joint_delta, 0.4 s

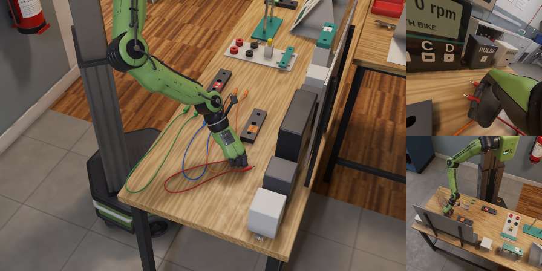R joints -32 47 82 -42 116, 255 -560 -4, 23 5 -97, 14 -99 -2, 0, tips 18 35 106, 19 56 107, 6 44 66, -10 41 58. Torso joints 840. Base. Camera -129 -1412 1042, 21 67 -71, 95 -30 0

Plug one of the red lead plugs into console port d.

R430571585462589500t501507497i501493496m500500497r500501498 B500500500
